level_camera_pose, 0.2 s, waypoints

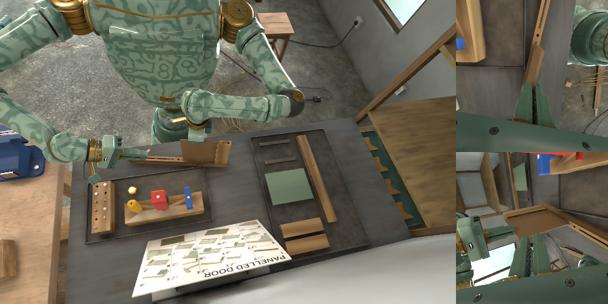R -195 719 314, 87 48 16, -44 87 -22, 6. L -29 739 390, -3 100 0, 0 0 100, 3. Base. Camera 961, 10 90 43, 99 -11 0
R451680329587548516456587478006 L493685347497600500500500600003 B500500500

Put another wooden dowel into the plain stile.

R451680329586548516456587477000 L493685347497600500500500600000
